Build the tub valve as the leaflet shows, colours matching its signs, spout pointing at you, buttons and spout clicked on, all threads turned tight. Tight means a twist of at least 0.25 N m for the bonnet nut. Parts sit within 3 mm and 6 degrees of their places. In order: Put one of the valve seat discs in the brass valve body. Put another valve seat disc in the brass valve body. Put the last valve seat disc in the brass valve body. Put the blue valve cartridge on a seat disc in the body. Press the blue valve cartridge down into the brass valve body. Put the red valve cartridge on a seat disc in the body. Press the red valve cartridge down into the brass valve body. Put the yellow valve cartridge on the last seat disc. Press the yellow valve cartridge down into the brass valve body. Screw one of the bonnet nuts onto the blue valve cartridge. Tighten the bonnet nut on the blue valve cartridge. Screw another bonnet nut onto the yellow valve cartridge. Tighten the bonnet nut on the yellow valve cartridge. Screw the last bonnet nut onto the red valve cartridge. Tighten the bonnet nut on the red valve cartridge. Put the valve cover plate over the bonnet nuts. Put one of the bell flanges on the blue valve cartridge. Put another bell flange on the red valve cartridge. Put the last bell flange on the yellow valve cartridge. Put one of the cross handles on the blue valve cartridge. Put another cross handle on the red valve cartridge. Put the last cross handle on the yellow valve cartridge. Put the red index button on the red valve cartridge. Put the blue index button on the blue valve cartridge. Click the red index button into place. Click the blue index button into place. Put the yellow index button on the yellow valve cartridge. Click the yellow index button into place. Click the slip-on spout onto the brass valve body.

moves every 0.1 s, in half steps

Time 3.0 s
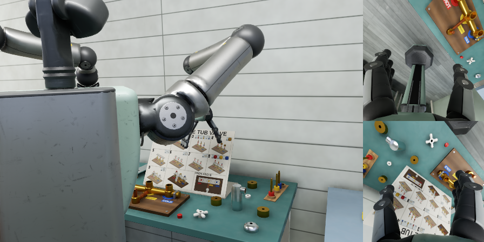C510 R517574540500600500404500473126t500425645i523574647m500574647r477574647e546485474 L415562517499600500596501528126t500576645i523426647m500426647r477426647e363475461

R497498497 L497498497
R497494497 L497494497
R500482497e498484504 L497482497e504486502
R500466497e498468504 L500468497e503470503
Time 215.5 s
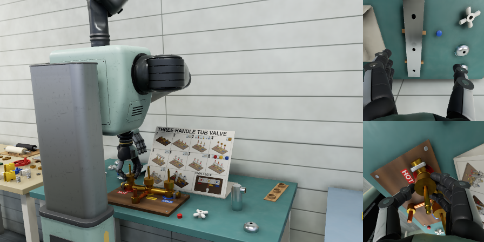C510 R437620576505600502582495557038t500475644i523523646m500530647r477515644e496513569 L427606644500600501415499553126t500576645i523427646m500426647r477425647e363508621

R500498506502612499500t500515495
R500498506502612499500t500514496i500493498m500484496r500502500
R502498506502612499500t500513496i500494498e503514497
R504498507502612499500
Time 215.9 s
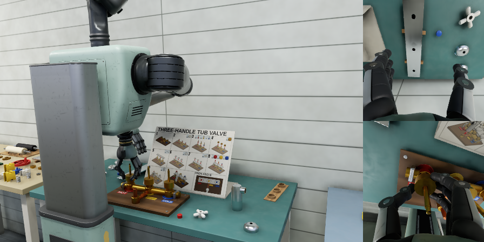C510 R436620576505600498597495478038t500475644i523523646m500530647r477517644e498518568 L427606644500600501415499553126t500576645i523427646m500426647r477425647e363508621

R505498506502610499500t500512497i500495499m500485497e503498500
R508498506502614499500e507502499
R510498505500612497500e511500498
R511498504500614497500e511502498
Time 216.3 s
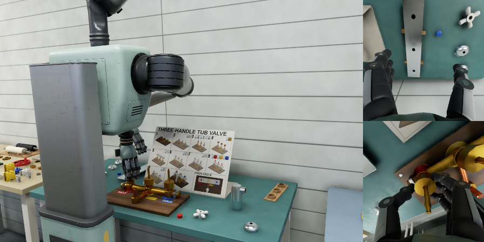C510 R436620577502600496550495414038t500475644i523523646m500530647r477518644e499519567 L427606644500600501415499553126t500576645i523427646m500426647r477425647e363508621

R511498504500612497500e517508496
R513498502502614499500e520502496
R513498499502614499500t500510497m500485496r500501500e522506494
R513498497499612498500t500509497e517504496
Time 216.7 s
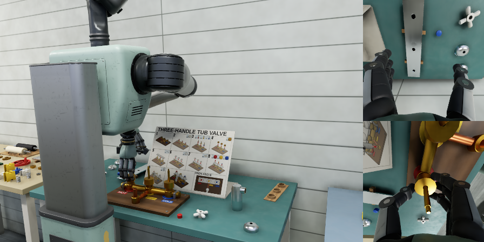C510 R436620578499600497471497404038t500475644i523524646m500531648r477518644e503520567 L427606644500600501415499553126t500576645i523427646m500426647r477425647e363508621

R513498497499612498500t500509498i500495499r500502501e519508494
R512498495500610497500m500486497e515506495
R512498492499610498500e513502497
R511498491499610498500e507496499
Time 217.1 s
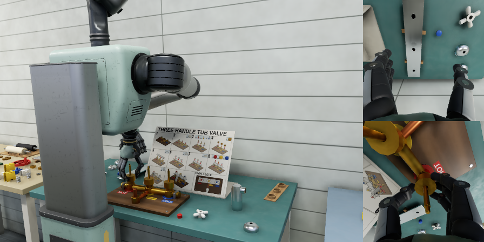C510 R438620578497600499410497457039t500475645i523524646m500531648r477520645e506521566 L427606644500600501415499553126t500576645i523427646m500426647r477425647e363508621

R508498491499612498500t500508498i500495498m500487497e509500498
R506500489500612500500t500507498m500488497e500498500
R505500490500610500500t500506498i500496498r500501500e500500500
R504498489499610498500i500496499m500487497e496500501
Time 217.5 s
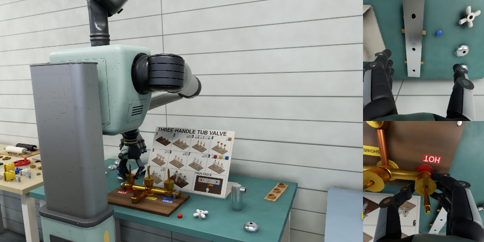C510 R438620577497600502407497535039t500475645i523524646m500531648r477520645e507521566 L427606644500600501415499553126t500576645i523427646m500426647r477425647e363508621

R502498490499614498500t500505499i500497499m500490498e491500502
R499500490500612500500t500502500i500499500m500497500e493504501
R498498491502596499500t500500501i500501500m500501500e490496504
R500498494500518500500t500499500e491482505
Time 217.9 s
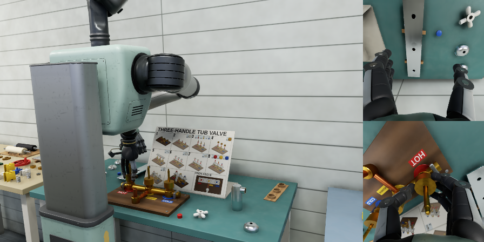C510 R438620576500600504460497591041t500474645i523524646m500532648r477521645e504520566 L427606644500600501415499553126t500576645i523427646m500426647r477425647e363508621

R503500497500438500500i500501500m500501500r500501500
R504498502500398500500t500499499i500501500r500502500
R503498500498390501500t500497500i500503500m500502500r500503500
R503498503498390501500t500493500i500507500m500505499r500509501
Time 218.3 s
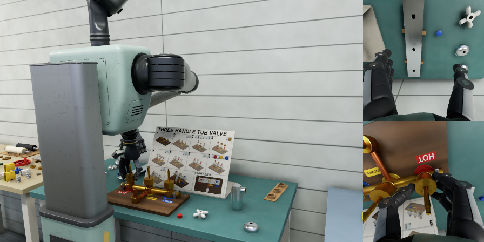C510 R438620577498600502414497551044t500473645i523527646m500535648r477522645e504515567 L427606644500600501415499553126t500576645i523427646m500426647r477425647e363508621

R501500502500390500500t500490500i500509500m500509498r500513501
R498498501501390502500m500505499
R498498501498392501500m500501499e487478503
R500498503498392501500m500498500r500503500e491498502
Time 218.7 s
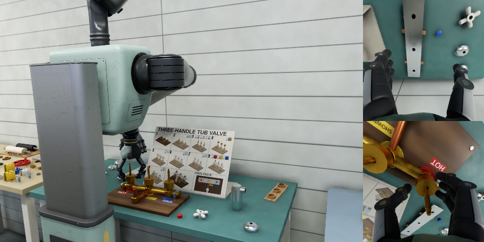C510 R438620577498600499404497472059t500464645i523535646m500541647r477534646e501509568 L427606644500600501415499553126t500576645i523427646m500426647r477425647e363508621

R498498501501390502500m500497500e496512501
R499498498501392502500m500496500e491506502
R497498500500392500500e490506501
R496498498500388500500e490514501
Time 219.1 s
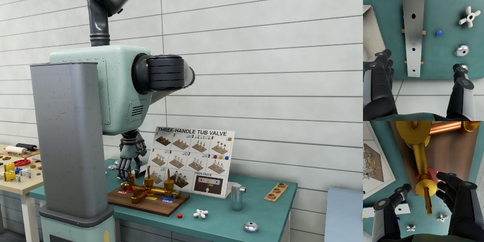C510 R438620578499600497455497411056t500463645i523535646m500537646r477535646e500510568 L427606644500600501415499553126t500576645i523427646m500426647r477425647e363508621

R496500495500388500500e486508502
R496500495500390500500e486506502
R496498495500390500500e486504502
R496498495500390500500e487504501
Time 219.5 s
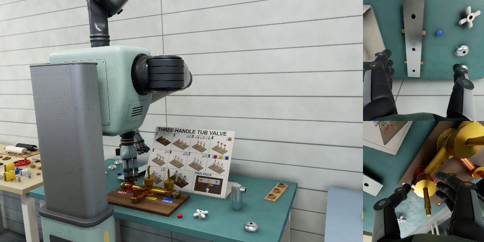C510 R437620578503600496535495407056t500463645i523535646m500536646r477535646e497512569 L427606644500600501415499553126t500576645i523427646m500426647r477425647e363508621

R499498496500390500500e490504501
R499500493498390501500e489498502
R501500492498390501500e493500501
R500496494501388502500e496494501
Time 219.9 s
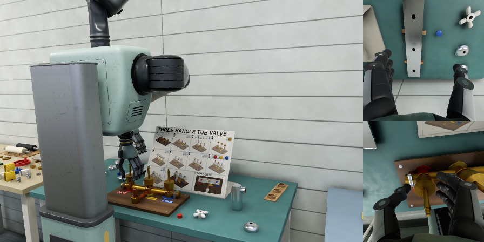C510 R436620577505600497592494462056t500463645i523535646m500536646r477535646e495512569 L427606644500600501415499553126t500576645i523427646m500426647r477425647e363508621

R499498493501390502500t500502500i500499500m500498500r500499500e500494500
R502498493500392500500t500505500i500495500m500495500r500495500e504506499
R503498495500392500500t500509500i500492500m500492500r500492500e504500499
R505500493498388501500t500511500i500489500m500490500r500489500e507504499
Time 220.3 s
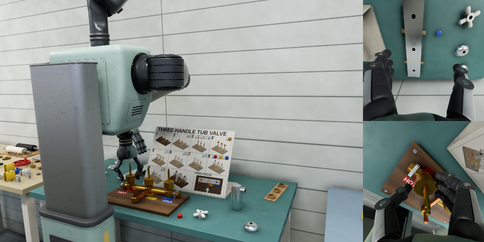C510 R437620576506600501591494542048t500467645i523532646m500532646r477531646e495511569 L427606644500600501415499553126t500576645i523427646m500426647r477425647e363508621

R505498496500388500500t500512500i500488500m500488500r500489500e510494499
R503498495498392501500t500503499i500501500m500499500r500501500
R503498495498398501500t500515494i500496498m500491497r500496498
R502498496500434500500t500529486i500489496m500482494r500489496
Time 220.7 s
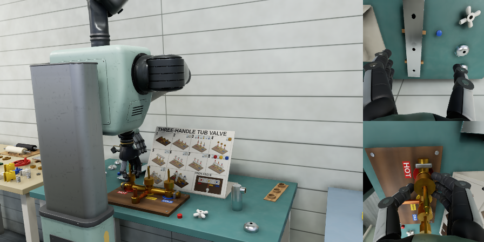C510 R438620576503600503532496595040t500473645i523525646m500531647r477525646e496508569 L427606644500600501415499553126t500576645i523427646m500426647r477425647e363508621

R500498497t500534482i500483494m500477492r500484494
Rt500531484i500485495m500475492r500488496
Rt500534483i500480494m500470491r500490498
R500496500500508500500
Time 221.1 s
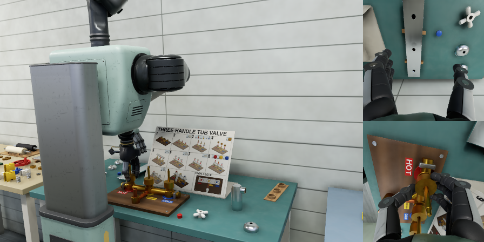C510 R437621576503600504522495597037t500477643i523523645m500531647r477515643e495507569 L427606644500600501415499553126t500576645i523427646m500426647r477425647e363508621

R500496500500544500500i500481494r500492498
R497496500500586500500
R498498501500606500500
R498498501500608500500
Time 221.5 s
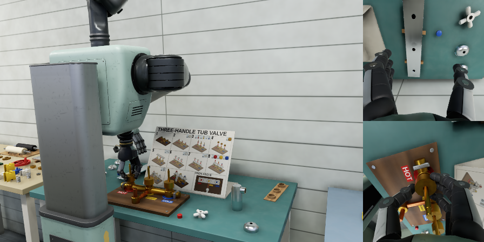C510 R437621576505600502568495573037t500476643i523522645m500531647r477514644e496512569 L427606644500600501415499553126t500576645i523427646m500426647r477425647e363508621

R500498503500608500500
R501498504502608499500
R502498506502610499500
R504498505502608499500e506508498
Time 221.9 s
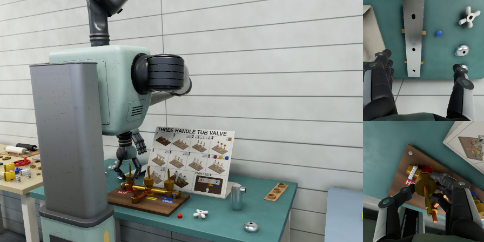C510 R436621576506600499600494503037t500476643i523522645m500531647r477514644e497519568 L427606644500600501415499553126t500576645i523427646m500426647r477425647e363508621

R505498506502612499500e504502499
R507498505502610499500e507498499
R508496503502610499500e511502498
R508498503502608499500e511500498
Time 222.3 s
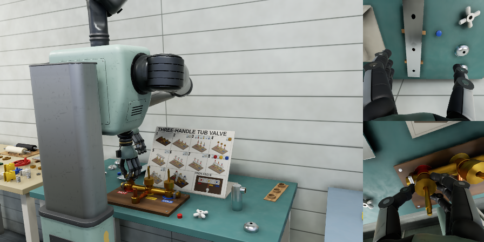C510 R436621577504600497571495430037t500476643i523522645m500531647r477514644e498519567 L427606644500600501415499553126t500576645i523427646m500426647r477425647e363508621

R510498502502610499500e516504497
R511496501502610499500e520504496
R511496501500608500500e520504496
R513498499500608500500e520502496
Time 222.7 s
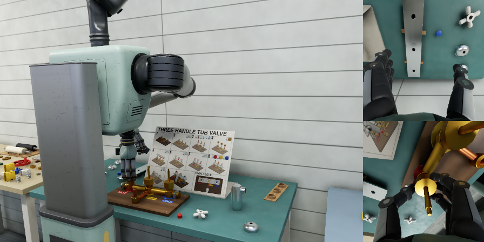C510 R436621578500600496497496400037t500477643i523522646m500531647r477514644e502520567 L427606644500600501415499553126t500576645i523427646m500426647r477425647e363508621

R513496497500608497500m500469490r500492497e516500497
R512496495500610497500e515508495
R510498494500608497500e517500496
R510496494502610499500e515504495
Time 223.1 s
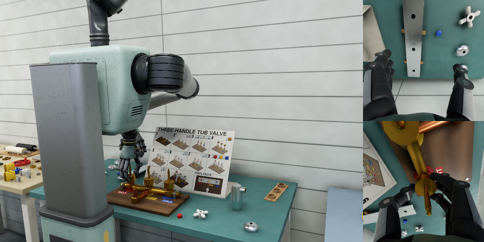C510 R437621578498600497427497432037t500477643i523522646m500531647r477514644e505521566 L427606644500600501415499553126t500576645i523427646m500426647r477425647e363508621

R509496492502610499500e513502497
R506496492499608498500e509502498
R506496492499610498500e500486503
R505498490500610497500e498496501
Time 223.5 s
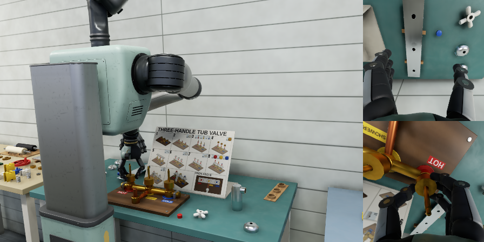C510 R438621577497600500400497506037t500477643i523522646m500531647r477515644e507521566 L427606644500600501415499553126t500576645i523427646m500426647r477425647e363508621

R503498492502608499500e496500501
R502498493500604500500t500532484i500483494m500468489r500488495e496500501
R503498497500568500500
Ri500487495r500484494
